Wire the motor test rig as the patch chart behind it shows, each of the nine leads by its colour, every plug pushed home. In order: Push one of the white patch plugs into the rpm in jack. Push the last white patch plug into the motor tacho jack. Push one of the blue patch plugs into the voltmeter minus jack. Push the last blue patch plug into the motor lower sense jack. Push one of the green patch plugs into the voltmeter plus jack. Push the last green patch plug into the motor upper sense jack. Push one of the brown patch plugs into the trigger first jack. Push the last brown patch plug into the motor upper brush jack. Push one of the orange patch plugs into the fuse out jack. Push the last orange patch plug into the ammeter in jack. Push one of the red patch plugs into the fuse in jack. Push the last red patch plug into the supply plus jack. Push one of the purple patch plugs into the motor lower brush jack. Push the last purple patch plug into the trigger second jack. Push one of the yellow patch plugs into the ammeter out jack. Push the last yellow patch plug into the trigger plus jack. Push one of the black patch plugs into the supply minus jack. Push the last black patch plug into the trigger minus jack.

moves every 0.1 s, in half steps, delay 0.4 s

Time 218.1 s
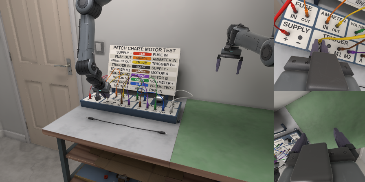C520 R626559497498600502586502449094e622519407 L453601508516575564597499477011e442477482

L498510501
L500510500
hold
hold
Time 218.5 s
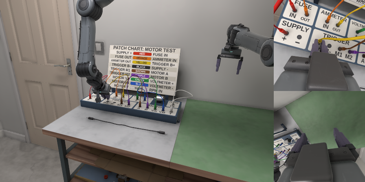C520 R626559497498600501586502449094e622519407 L454603508516575565597500477011e443480481

hold
L500512497497500500500
L501518494496500501500
L503522493
L503528490494500502500
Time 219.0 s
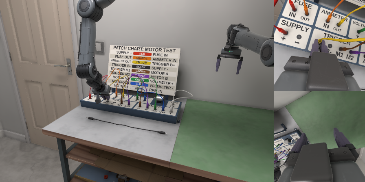C520 R626559497498600502586502449094e622519407 L453604508516574565597499477011e444481480

L505526489
L505524489491500501500
hold
hold
